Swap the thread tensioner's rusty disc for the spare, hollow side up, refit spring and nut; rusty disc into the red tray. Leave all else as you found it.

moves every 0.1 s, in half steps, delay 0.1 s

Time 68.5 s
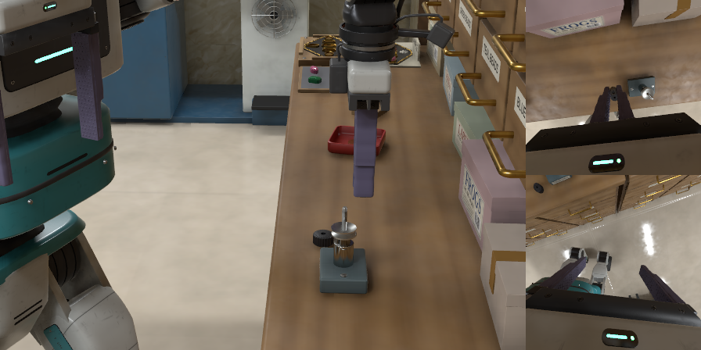C524 R445587461500600500450500413128e376516433 L532611499500600500493500400016e514542572

L473462430
L469484418
L472500423
L482514448
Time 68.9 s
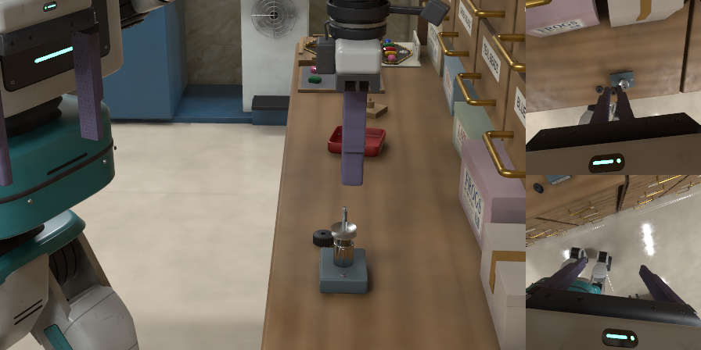C524 R445587461500600500450500413128e376516433 L526606483500600501493501400016e507543556

L491520475
L498514492
hold
hold
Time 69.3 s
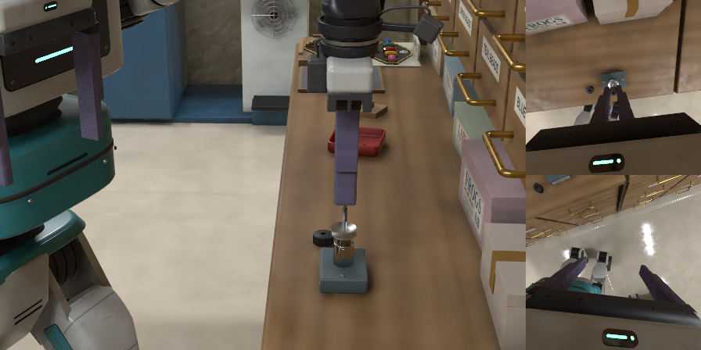C524 R445587461500600500450500413128e376516433 L525609480500600500493500400016e507544553

hold
L500506500
L500510500
L500516500
L501518502
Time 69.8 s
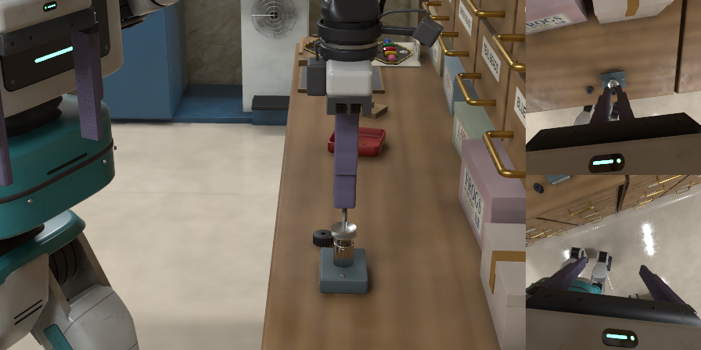C524 R445587461500600500450500413128e376516433 L525611480500600500493500400016e507545553

L503526501
L502530499e503506501
L500526500
L500516500
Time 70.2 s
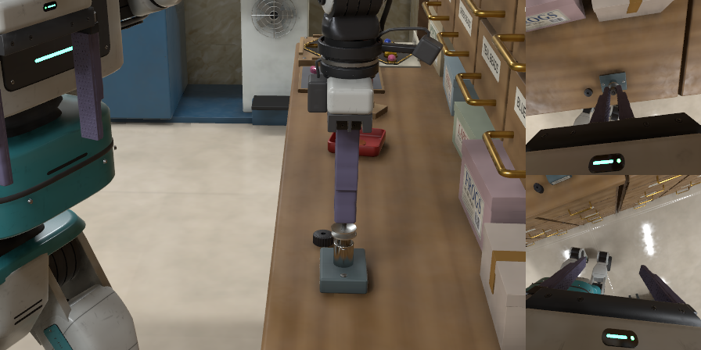C524 R445587461500600500450500413128e376516433 L525616480500600500493500400016e508547553

L500508500
hold
hold
L500500500500500500526
